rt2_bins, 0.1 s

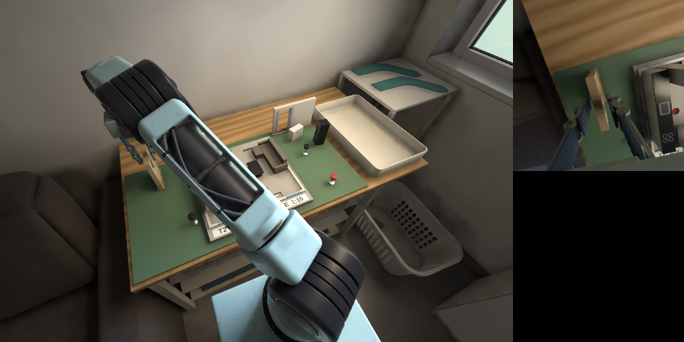R 622 280 155, 0 0 -100, 5 -100 0, 35. Base. Camera -9 108 730, 58 -22 -78, -36 -93 0

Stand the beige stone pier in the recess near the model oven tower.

0 128 128 127 128 128 128 190 128 128 128
